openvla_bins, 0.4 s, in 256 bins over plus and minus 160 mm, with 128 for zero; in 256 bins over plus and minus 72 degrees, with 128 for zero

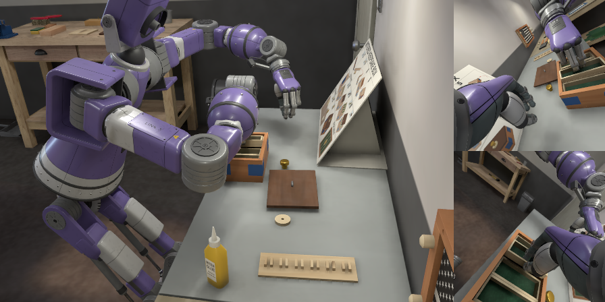R 48 -35 1273, 7 88 47, 15 -47 87, 0, tips 14 39 124, 23 53 125, 6 53 125, -10 43 56. L 188 -119 1365, 11 95 31, -29 -27 92, 14, tips 15 -32 125, 24 -61 125, 7 -61 125, -10 -40 66. Base. Camera 1507, -6 -89 -46

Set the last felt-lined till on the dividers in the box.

129 135 131 129 126 131 0 128 128 128 128 128 128 128 128 128 128 128 128 128 128 128 128 128 128 37 128 128 128 128 128 128 128 128 128 128 128 128 128 128 128
